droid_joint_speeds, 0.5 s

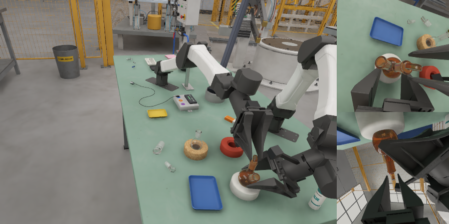R joints 64 64 41 -4 111 3, 434 331 125, 72 67 -18, -68 73 -1, 24. L joints -28 24 109 50 48 105, 438 335 52, 28 -61 -74, -75 -62 22, 49. Camera 909 402 500, -68 -51 -53, -63 77 6

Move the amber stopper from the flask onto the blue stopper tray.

[0.00, 0.03, -0.06, 0.03, 0.01, 0.01, 0.98, 0.00, 0.00, 0.00, 0.00, 0.00, 0.01, 0.41]
